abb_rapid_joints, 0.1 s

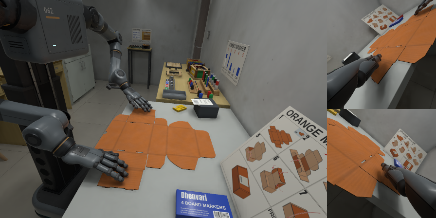R joints -35 17 -11 121 10 -35 0, 395 -278 782, 20 2 -98, 97 13 20, 22, tips 58 103 74, 33 138 101, 6 145 110, -22 142 100. L joints -2 72 -68 123 -37 -39 95, 343 175 789, 14 -5 -99, -95 29 -15, 24, tips 58 -103 74, 33 -141 97, 6 -145 109, -22 -143 99. Torso joints 714. Base. Camera 651 -603 1249, -15 87 -47, 97 21 8
T_ROB_R: MoveAbsJ [-35.4,16.7,-10.8,121.0,9.9,-35.0,0.1], vmax, fine, tool0;
T_ROB_R: g_MoveTo 22.3;
T_ROB_R: Set_thumb [58.4,102.9,74.4];
T_ROB_R: Set_index [32.8,138.4,100.9];
T_ROB_R: Set_middle [5.6,145.1,109.6];
T_ROB_R: Set_ring [-21.6,141.9,99.7];
T_ROB_L: MoveAbsJ [-1.6,71.8,-68.4,123.2,-37.0,-39.4,95.1], vmax, fine, tool0;
T_ROB_L: g_MoveTo 24.0;
T_ROB_L: Set_thumb [57.6,-103.0,74.2];
T_ROB_L: Set_index [33.2,-141.5,97.0];
T_ROB_L: Set_middle [5.6,-145.4,109.0];
T_ROB_L: Set_ring [-21.7,-142.6,98.7];
Set_torso [714.2];
Set_base [0.0,0.0,0.0];

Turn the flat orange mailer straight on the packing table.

T_ROB_R: MoveAbsJ [-36.5,12.6,-14.7,124.0,2.6,-35.9,2.4], vmax, fine, tool0;
T_ROB_R: g_MoveTo 21.0;
T_ROB_R: Set_thumb [58.1,103.0,74.4];
T_ROB_R: Set_index [32.8,142.4,96.9];
T_ROB_R: Set_middle [5.6,140.0,113.6];
T_ROB_R: Set_ring [-21.6,143.1,97.5];
T_ROB_L: MoveAbsJ [7.2,71.6,-70.3,126.5,-21.0,-44.9,88.3], vmax, fine, tool0;
T_ROB_L: g_MoveTo 24.4;
T_ROB_L: Set_index [33.5,-141.3,97.3];
T_ROB_L: Set_middle [5.6,-147.4,107.0];
T_ROB_L: Set_ring [-21.7,-143.6,97.1];
